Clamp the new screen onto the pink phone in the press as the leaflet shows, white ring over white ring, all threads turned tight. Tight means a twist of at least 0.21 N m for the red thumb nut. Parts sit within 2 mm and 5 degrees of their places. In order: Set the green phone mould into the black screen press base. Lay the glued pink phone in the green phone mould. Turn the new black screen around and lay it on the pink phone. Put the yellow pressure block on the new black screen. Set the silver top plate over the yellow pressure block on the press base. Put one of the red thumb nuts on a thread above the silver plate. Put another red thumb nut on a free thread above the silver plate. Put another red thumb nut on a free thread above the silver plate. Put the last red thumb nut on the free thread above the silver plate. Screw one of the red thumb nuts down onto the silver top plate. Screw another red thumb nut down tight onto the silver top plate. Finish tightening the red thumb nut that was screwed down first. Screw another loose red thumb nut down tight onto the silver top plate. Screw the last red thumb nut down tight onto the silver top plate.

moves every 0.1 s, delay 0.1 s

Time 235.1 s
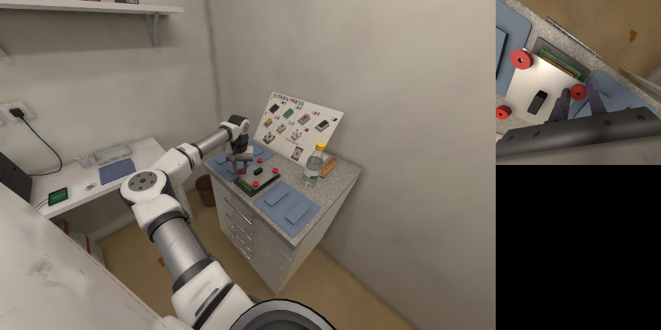C539 R492622388500600500400500492031e448566310

R500500500500443500500e501499501
R500500500500443499500
R500500500500444499500
R500500500500444500500
R500500500500443500500
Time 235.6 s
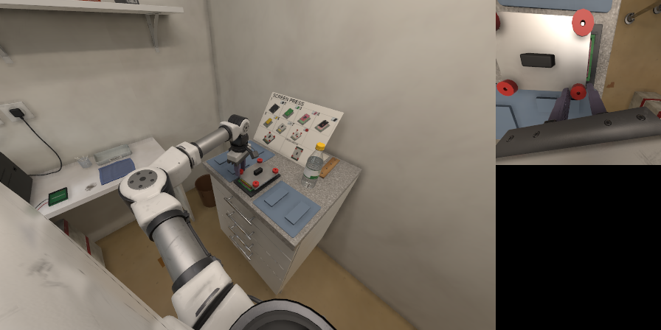C539 R492622388500600500456500410031e448564310

R500500500500443500500
R500500500500443499500
R500500500501443499500
R499500500501443500500
R500500500500444500500
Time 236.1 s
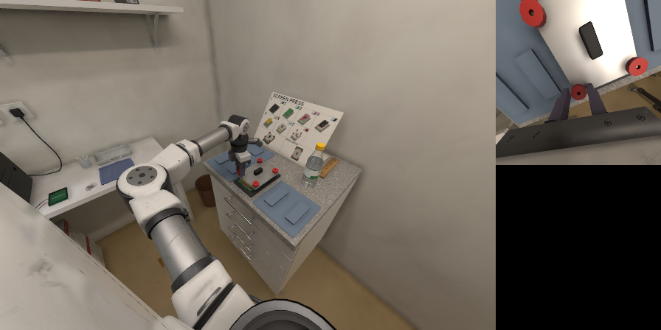C539 R492623388500600500556500417031e448561309

R501500500500444499500
R500500500500443499500
R500500500500443500500
R500500500500443500500
R500500500500443500500
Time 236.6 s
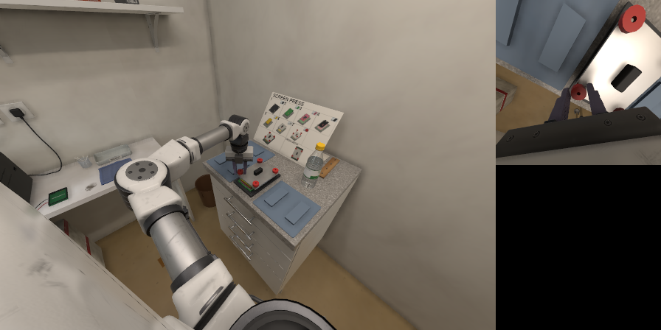C539 R492623388500600500600500507031e449558309

R500500500500443500500
R500499500500443500500
R500500500500444500500
R500500500500444499500e501495499
R500500500501443499500
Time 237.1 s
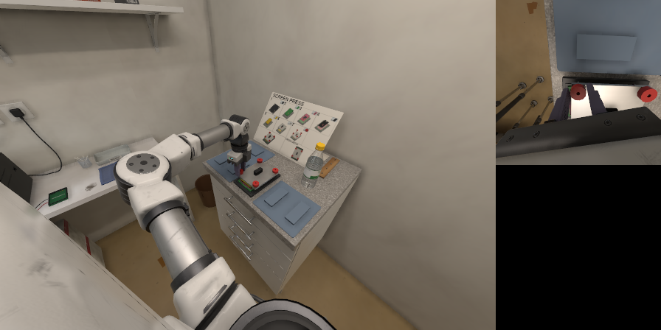C539 R492623388500600500545500589031e450553309

R499500500501443500500
R500500500500447500484
R500500500500464500500
R500500500500484500500
R500500500500496500500
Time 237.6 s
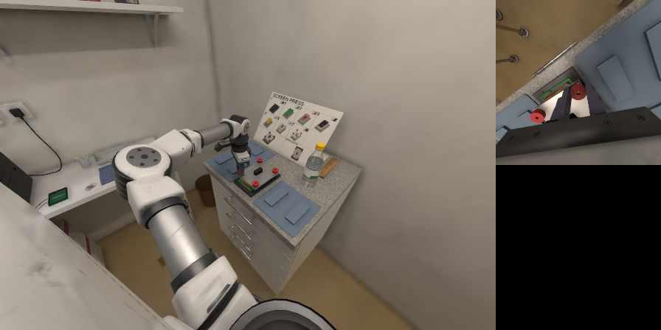C539 R492622388500600500463500593027e452549309

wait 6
R500501500
hold
hold
R500501500500523500500
R500501500500546500500
R500501500499556500500
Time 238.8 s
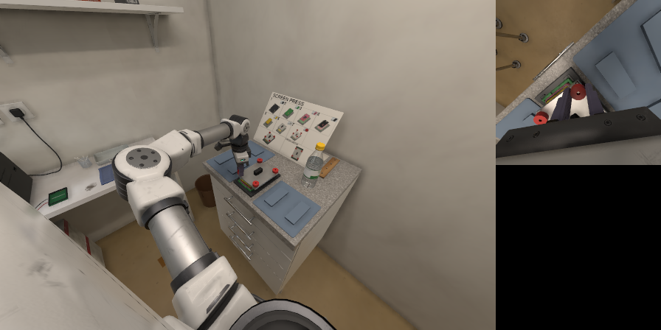C539 R492622388500600500483500599026e451550309

R500501500500557501500
R500501500500557501500
R500501501500557500500
R500501501500557500500
R500501501500557500500
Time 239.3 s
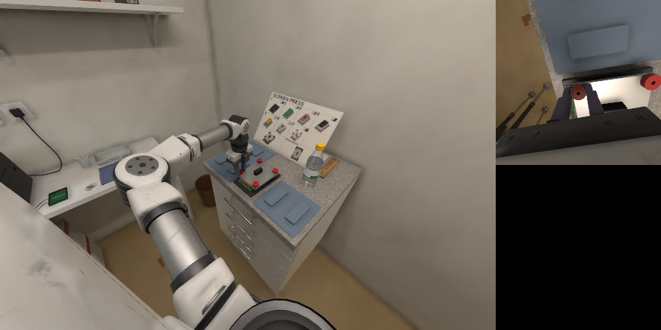C539 R492622388500600500576500565026e450555309

R500501500500557501500
R500501501500557501500
R500501501500557501500
R500501501500556501500
R500501501500556501500
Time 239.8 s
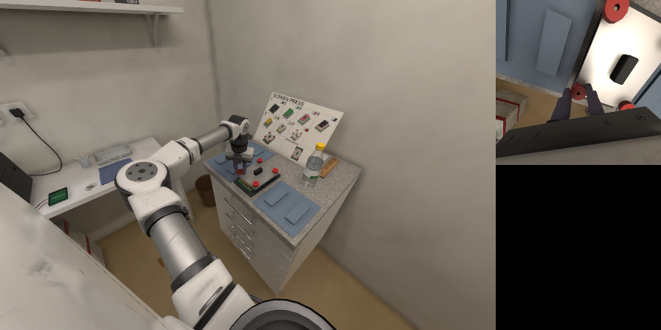C539 R492623388500600500590500457026e449559309

R500501501500557501500
R500501501500557501500
R500501501500557501500
R500501501500557501500
R500501501500557500500
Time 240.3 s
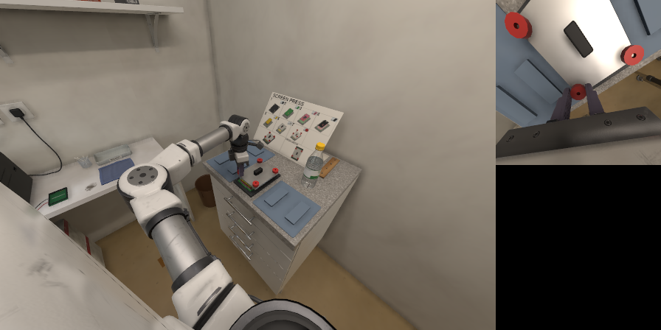C539 R492623388500600500519500402026e448562310

R500501501500557500500
R500501501500557500500
R500501501500557500500
R500501500500557500500
R500501500500557500500
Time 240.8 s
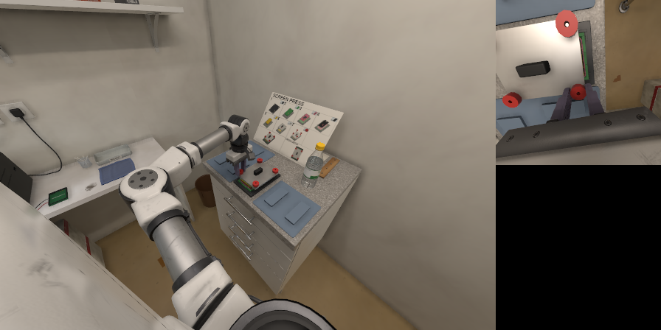C539 R492623388500600500424500434026e448564310

R500501500500556501500
R500501501500556501500
R500501501500553500510
R500501501500536500505
R500501500500513501500
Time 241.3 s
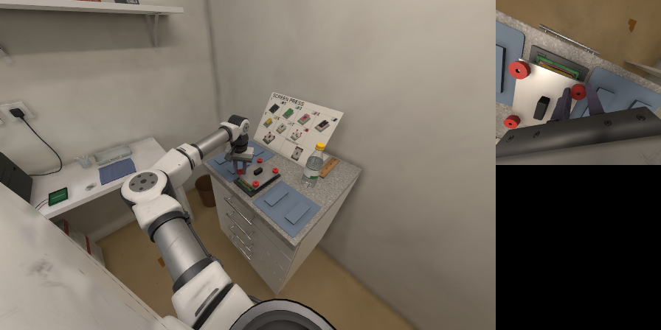C539 R492623388500600500404501527027e448566310

R500500500500482500500
R500499500501457500500
R500500500501445500500
R500500500500443499500e500499500
R500500500500443499500
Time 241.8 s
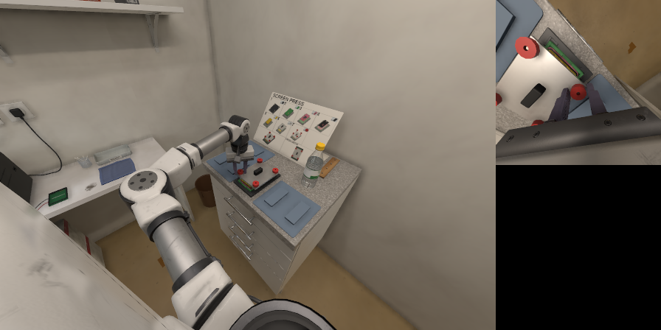C539 R492623388500600500404500471031e448565310

R500500500500443500500
R500500500500443500500
R500500500500444499500
R500500500500444499500
R500500500500443500500
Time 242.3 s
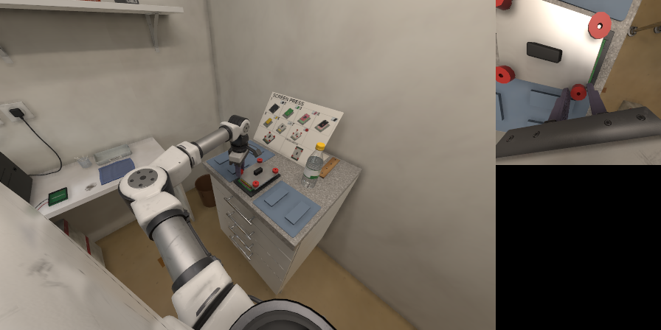C539 R492623388500600500476500403031e448564310

R500500500500443500500
R500500500500443500500
R500500500501443499500
R500500500501443499500
R500500500500443500500e500498499
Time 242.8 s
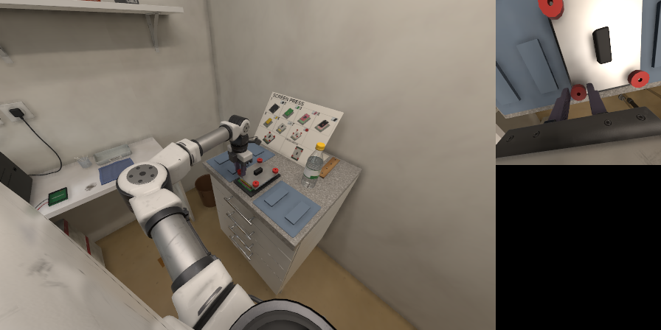C539 R492623388500600500572500431031e449561310

R500500500500444500500
R500500500500444500500
R500500500500443500500
R500500500500443499500
R500500500500443499500
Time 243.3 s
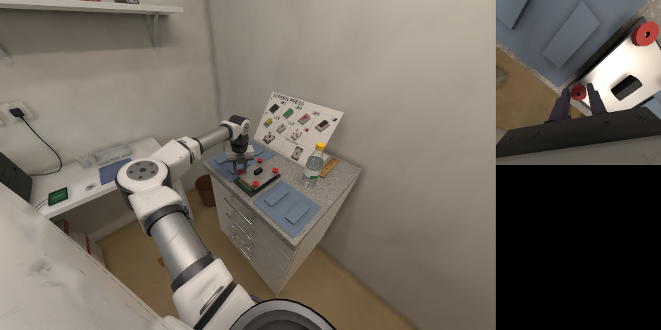C539 R492623388500600500596500527031e449558310

R500500500500443500500
R501500500500444500500
R500500500500444500500
R500500500500443500500
R499500500500443500500
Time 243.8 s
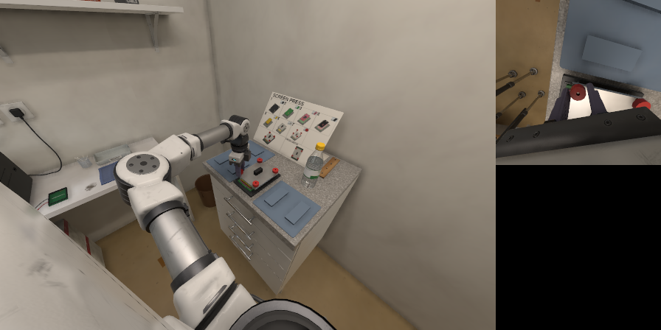C539 R492623388500600500525500597031e450554309

R500499500501447500484
R500500500500464500500
R500500500500484500500
R500501500500495500500
hold
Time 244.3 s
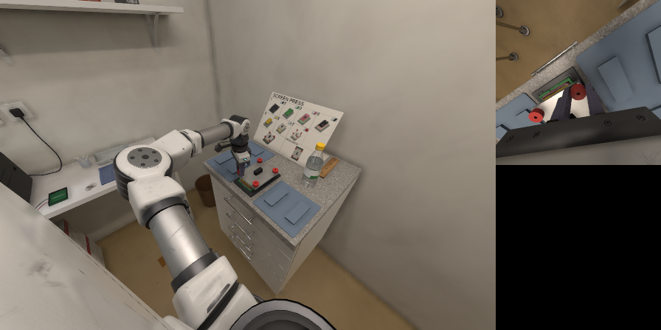C539 R492623388500600500462500592027e452550309

hold
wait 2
R500501500500522500500
R500501500500544500500
R500501500500553500500
R500501500500554500500
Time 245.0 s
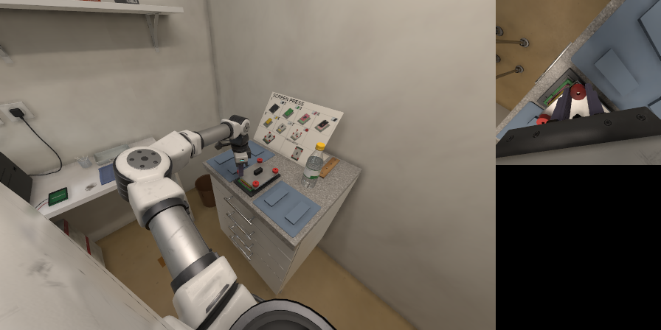C539 R492623388500600500491500600026e451551309

R500501500500554500500
R500501500500554500500
R500501501500554501500
R500501501500554501500
R500500501500555501500
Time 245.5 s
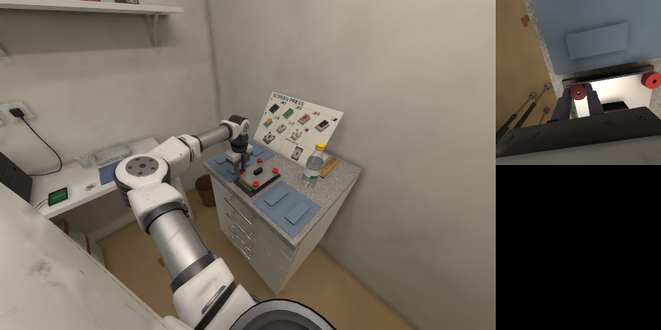C539 R492623388500600500577500563026e450555309

R500500501500555500500
R500500501500554500500
R500500501500554501500
R500500501500554501500
R500500501500554501500
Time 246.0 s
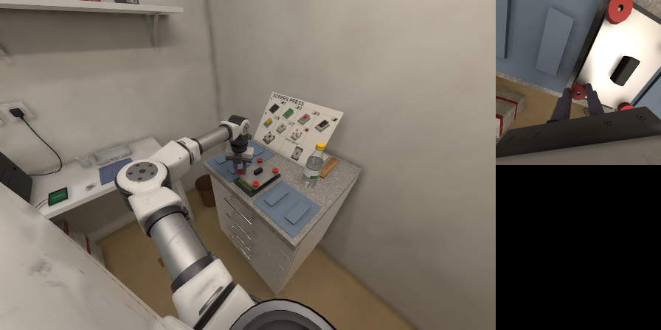C539 R492623388500600500595500470026e449559309

R500500501500554500500
R500500501500554500500
R500500501500554500500
R500500501500554500500
R500500501501554500500
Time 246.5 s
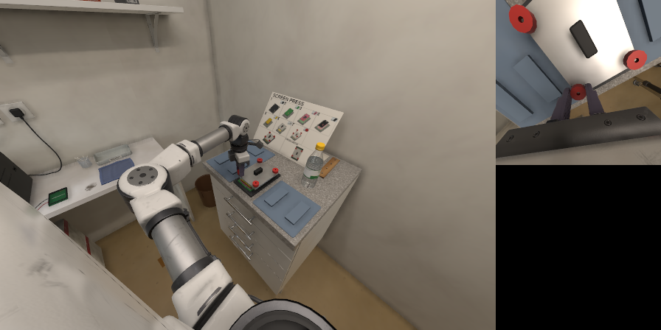C539 R492623388500600499527499404026e448562310

R500500501501554501500
R500500501500553501500
R500500501500550500500
R500500500500533500500
hold
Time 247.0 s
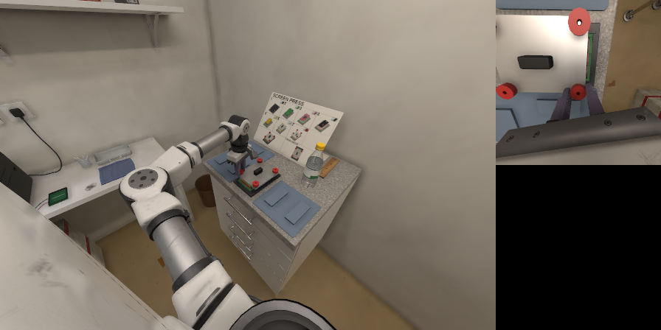C539 R492623388500600500437500422027e448564310

hold
hold
R500500500500515500500
R500500500500527500500
R500500500500521500500
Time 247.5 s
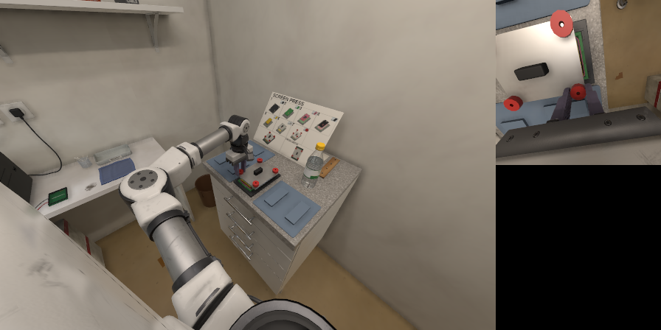C539 R492623388500600500424500435026e448565310

R500500500500509500500
hold
hold
R500500500500515500500
R500500500500528500500
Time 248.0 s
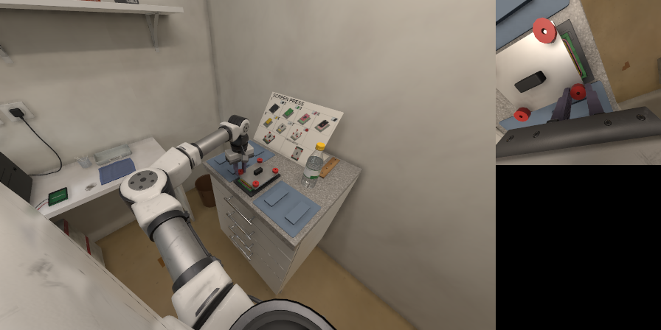C539 R492623388500600500413500450026e448565310

R500500500500522500500
hold
hold
hold
R500500500500516500500
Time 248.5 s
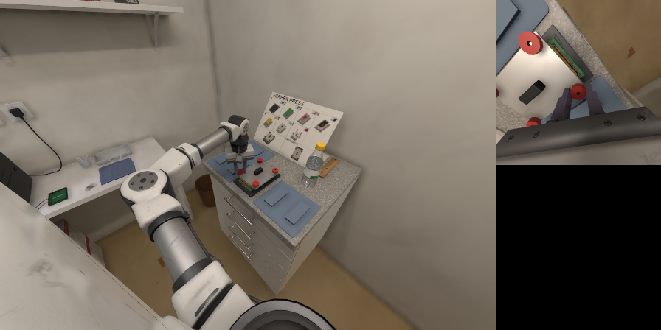C539 R492623388500600500403500474026e448565310

R500500500500528500500
R500500500500521501500
R500500500500508501500
R500500500500502500500
hold
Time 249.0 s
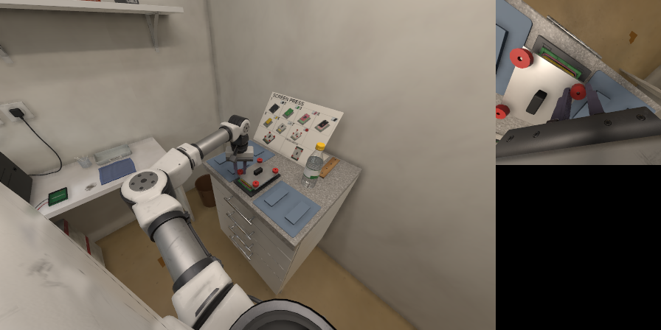C539 R492623388500600500400500500026e448566310

hold
R500500500500500500510
R500500500500500500509
hold
hold
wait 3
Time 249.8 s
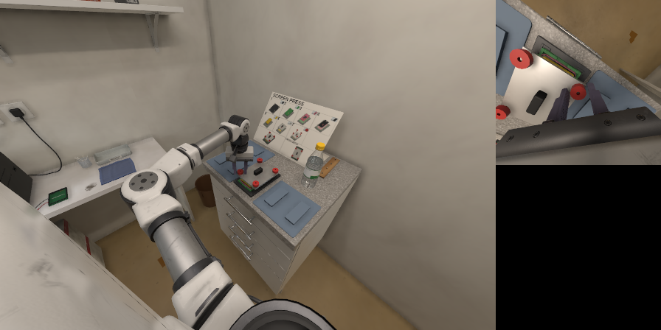C539 R492623388500600500400500501035e448566310

hold
R500495500
R500487499500500500524
R500477497
R500470492500500500535
R499466482
R499466472
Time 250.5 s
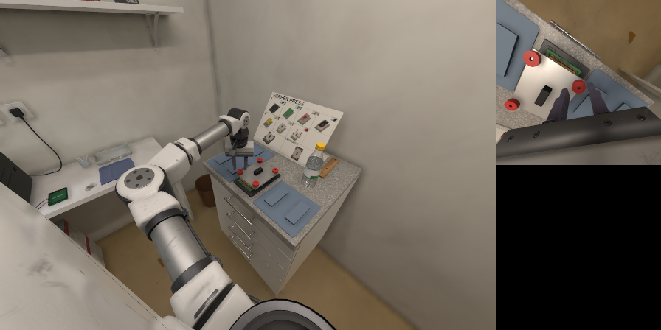C539 R492614387500600500400500501035e448561309

R499469467
R499474469
R500481477
R500488486
R500495494
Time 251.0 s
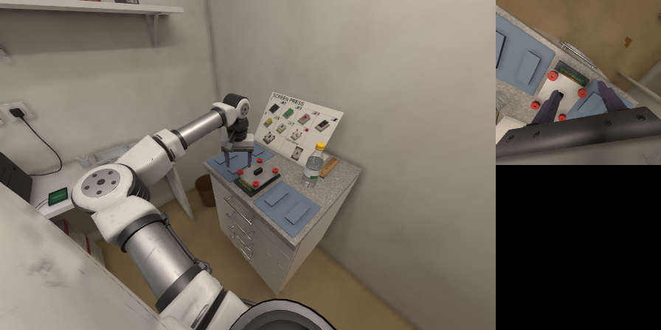C539 R492599373500600501400500501070e441553299

hold
R500500500
hold
hold
hold
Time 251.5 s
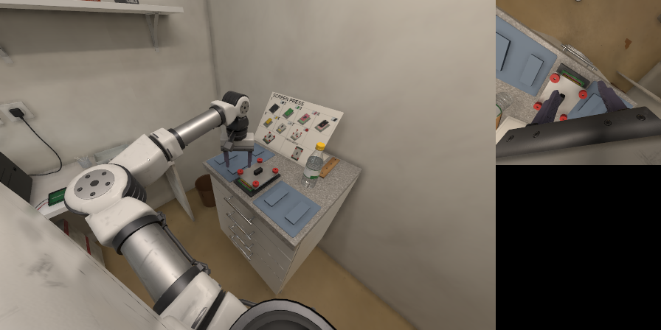C539 R492598371500600500400500501070e440553298

hold
hold
hold
hold
hold
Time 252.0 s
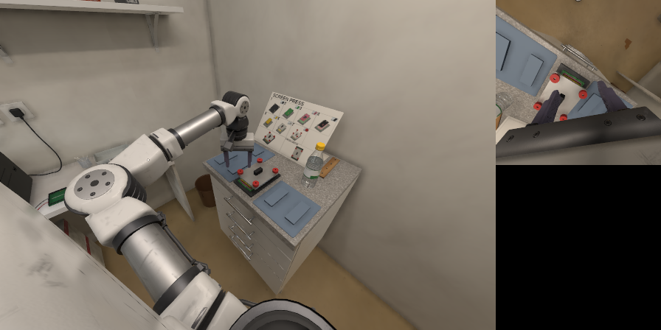C539 R492598371500600500400500501070e440553298

done
